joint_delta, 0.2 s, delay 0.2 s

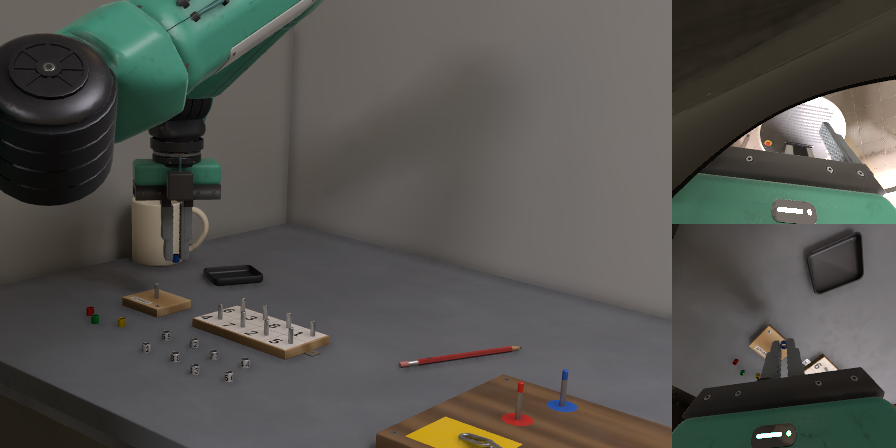R joints -50 132 23 98 115 -56 27, 578 -425 930, -1 -1 -100, -1 -100 1, 9. L joints 8 34 -41 129 32 -108 55, 350 178 737, 0 0 -100, 0 -100 0, 110. Torso joints 621. Camera -870 -230 1325, 93 -27 -23, -26 -96 5

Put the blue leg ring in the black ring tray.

R419506548318555450359498
